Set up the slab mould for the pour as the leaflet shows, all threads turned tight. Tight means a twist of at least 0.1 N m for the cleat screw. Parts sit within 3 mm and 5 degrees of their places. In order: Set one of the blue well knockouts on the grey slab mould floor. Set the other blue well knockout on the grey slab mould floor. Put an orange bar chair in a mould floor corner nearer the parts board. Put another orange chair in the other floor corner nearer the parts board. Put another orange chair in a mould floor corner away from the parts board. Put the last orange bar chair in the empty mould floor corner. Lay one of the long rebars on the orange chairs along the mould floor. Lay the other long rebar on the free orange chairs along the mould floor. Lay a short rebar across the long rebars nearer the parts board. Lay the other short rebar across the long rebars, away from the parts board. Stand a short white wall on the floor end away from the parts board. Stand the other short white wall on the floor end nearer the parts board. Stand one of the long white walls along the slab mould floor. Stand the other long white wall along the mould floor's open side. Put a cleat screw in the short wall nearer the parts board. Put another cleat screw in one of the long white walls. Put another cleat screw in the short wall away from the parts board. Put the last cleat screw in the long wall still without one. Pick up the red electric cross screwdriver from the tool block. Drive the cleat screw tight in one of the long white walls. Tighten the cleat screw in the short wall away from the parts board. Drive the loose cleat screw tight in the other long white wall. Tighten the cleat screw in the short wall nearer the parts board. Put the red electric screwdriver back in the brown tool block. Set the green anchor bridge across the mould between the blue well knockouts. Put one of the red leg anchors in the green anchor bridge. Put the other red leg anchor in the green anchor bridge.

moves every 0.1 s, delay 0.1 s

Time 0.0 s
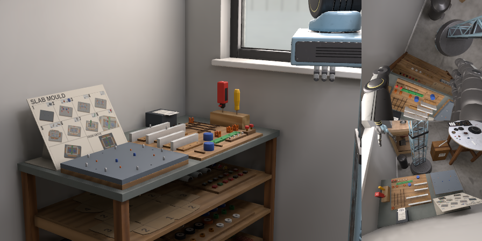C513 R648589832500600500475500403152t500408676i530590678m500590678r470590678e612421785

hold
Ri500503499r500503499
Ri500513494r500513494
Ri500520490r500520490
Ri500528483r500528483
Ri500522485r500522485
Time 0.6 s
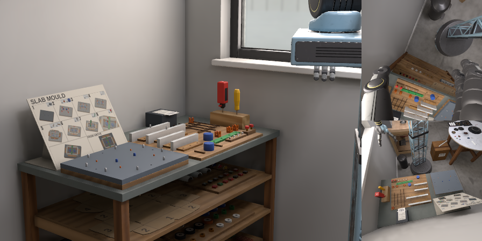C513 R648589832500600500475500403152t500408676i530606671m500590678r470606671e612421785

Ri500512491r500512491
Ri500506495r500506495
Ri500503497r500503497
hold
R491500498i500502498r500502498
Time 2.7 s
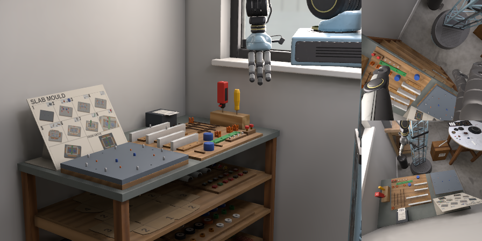C513 R577590815506600499488500401152t500407676i530622660m500590678r470622660e559420761

R463501476500498499500t500503500i500503497m500497500r500503497e462508465
R465501475500497499500t500507500m500493500e464508463
R466501474500497499500t500510500m500491500e465510460
R468500473500497499500t500507501m500497501e467510458
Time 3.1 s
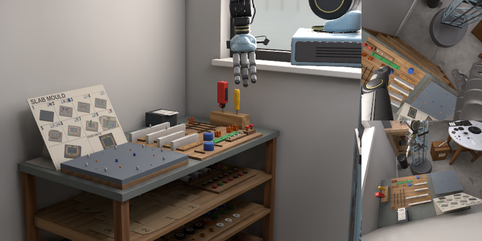C513 R562590805508600499491500400152t500411676i530621660m500586679r470621660e544423747

R470501471500497499500t500510503i500501499m500483504r500501499e468511457
R472501470500497499500t500499499i500504497m500499499r500504497e470512455
R473501470500498498500t500500498m500500498e472514452
R474501469500498498500t500500498m500504497e473516449
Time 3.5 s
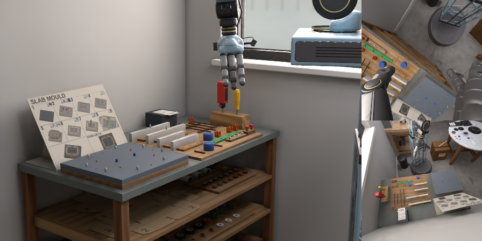C513 R549590794509600500495500400131t500420678i530621661m500574681r470621661e530427729

R475500467500497499500t500506501i500500499m500490501r500500499e475517446
R477501466500497499500t500520504i500495504m500468503r500495504e477519444
R479501467500497499500t500500499i500501499m500502500r500501499e479523442
R481501467499498499500t500495498e481526441
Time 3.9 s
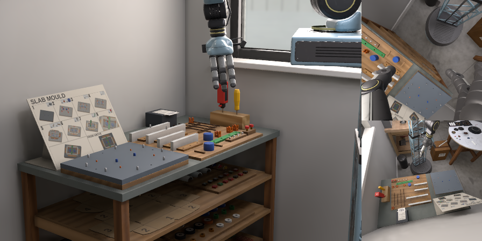C513 R538590781511599501499501400119t500424678i530622659m500566680r470622659e520434706

R482501467499498499500m500518497e484529439
R483501467500498499500e486533436
R486501470500497499500e489535439
R489501473e492537444
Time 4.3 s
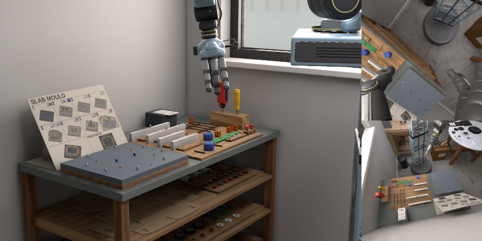C513 R531590767512599501501500400134t500420676i530624657m500577679r470624657e513445681

R491501477500498499500e494541448
R491501477e496547446
R493501480500499499500e498545453
R496501486e499536468
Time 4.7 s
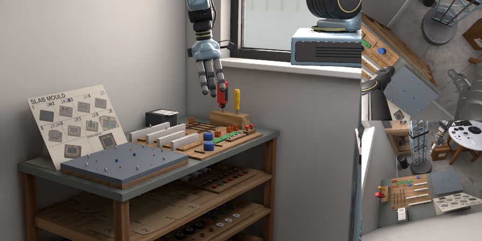C513 R526590757513599501504501400135t500420676i530624657m500578678r470624657e510462658

R498501493e499525482
R499501496499499500500e499519488
R498500495e500517490
R498500494e501518487
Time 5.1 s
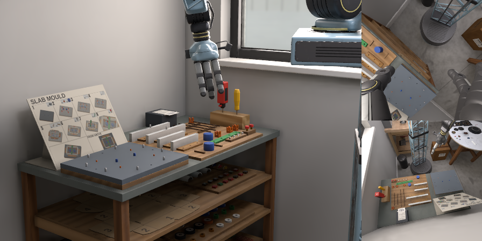C513 R524591753514599501505500400135t500420676i530624657m500578678r470624657e510474647

R498500494e501521486
R499501495e501523486
R498500495e501523487
R499501494e502525486
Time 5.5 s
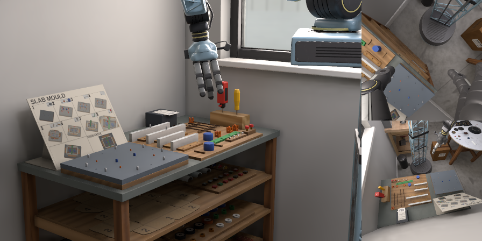C513 R523590750514599501506500400135t500420676i530624657m500578678r470624657e510482641

R499500495500500499500e502529486
R499500495e502534487
R498500495e503535486
R498501495500499500500e504536487
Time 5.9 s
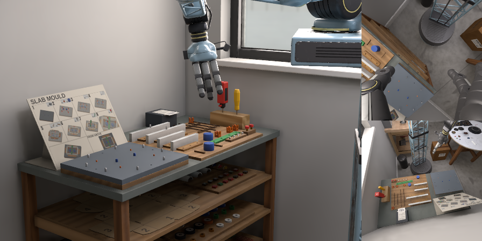C513 R523590748515599501506500400135t500420676i530624657m500578678r470624657e511494635

R499501496
R500500497500500500500
R500500498e505558494
R499500497e512604491
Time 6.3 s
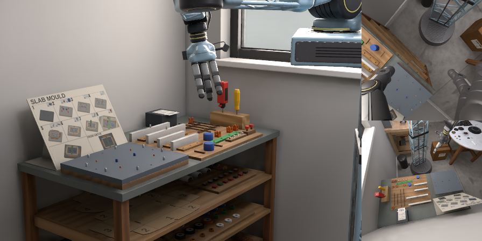C513 R522591746515599502507501400135t500420676i530624657m500578678r470624657e513503632

R497500493500499500500e515600492
R496500488499497500500e512544489
R497501487e507494489
R498500492499498501500e502476492
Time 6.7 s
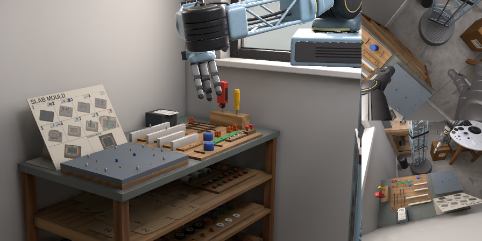C513 R521591744515599502508501400135t500420676i530624657m500578678r470624657e516529628

hold
hold
hold
hold
